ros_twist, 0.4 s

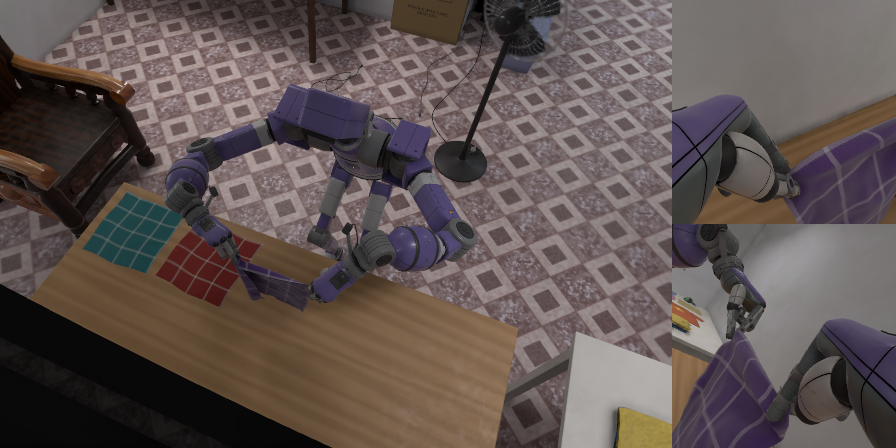R 601 -106 1106, 25 59 -77, 30 71 64, 0, tips 5 52 120, 20 34 119, 6 47 62, -10 43 56. L 601 109 1106, 4 -52 -86, -97 20 -17, 0, tips 15 -40 126, 17 -51 125, 7 -45 63, -10 -44 56. Base. Camera 995 343 2184, -48 -20 -86, -41 91 1

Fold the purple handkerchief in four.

right_twist: {linear: {x: 0.135, y: -0.002, z: -0.033}, angular: {x: -0.03, y: 0.02, z: -0.51}}
right_gripper: {position: 0.000}
right_thumb: {thumb_x: 0.000, thumb_y: 0.000, thumb_z: 0.000}
right_index: {index_x: 0.000, index_y: 0.000, index_z: 0.000}
right_middle: {middle_x: 0.000, middle_y: 0.000, middle_z: 0.000}
right_ring: {ring_x: 0.000, ring_y: 0.000, ring_z: 0.000}
left_twist: {linear: {x: 0.136, y: -0.004, z: -0.035}, angular: {x: 0.12, y: -0.27, z: -0.06}}
left_gripper: {position: 0.000}
left_thumb: {thumb_x: 0.000, thumb_y: 0.000, thumb_z: 0.000}
left_index: {index_x: 0.000, index_y: 0.000, index_z: 0.000}
left_middle: {middle_x: 0.000, middle_y: 0.000, middle_z: 0.000}
left_ring: {ring_x: 0.000, ring_y: 0.000, ring_z: 0.000}
cmd_vel: {linear: {x: 0.000, y: 0.000}, angular: {z: 0.000}}
